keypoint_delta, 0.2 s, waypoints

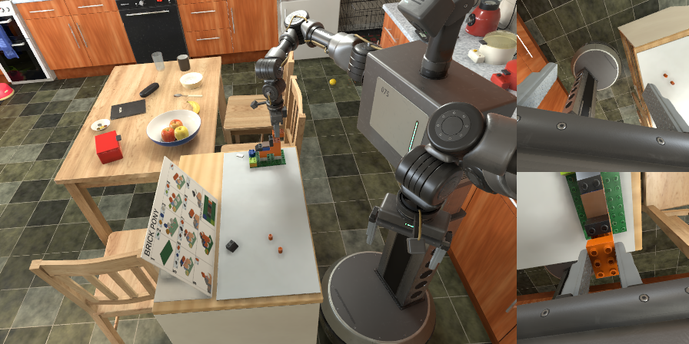R 2 920 1188, 0 100 0, -8 0 100, 30. L 233 616 394, 0 100 0, -86 0 52, 110. Base. Camera 1078, -6 69 72, 100 8 0

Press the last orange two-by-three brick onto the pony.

R501505500498500529503500472 L500500500 B500500500
